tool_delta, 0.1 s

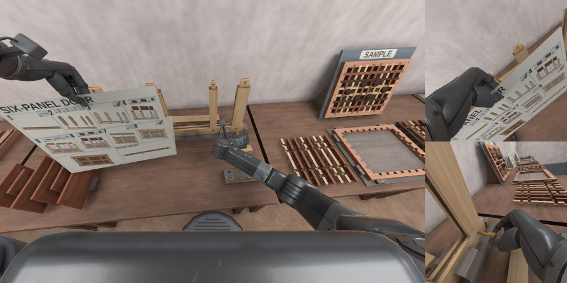R 139 611 471, 1 70 71, 99 -10 9, 3, tips 15 35 125, 16 60 125, 6 46 62, -10 43 56, -22 42 51. L -371 266 331, 0 100 0, 2 0 -100, 0, tips 16 -41 124, 22 -54 125, 3 -51 125, -13 -49 122, -28 -51 109. Base. Head 0 55. Camera 677, 0 82 57, 100 0 0

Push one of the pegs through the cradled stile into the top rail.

R503498502498498502498t501509498i501492497m500500500r500499500l500500500 L500500499500500500501t497476489i499512495m501509495r501504498l501501500 B500500500
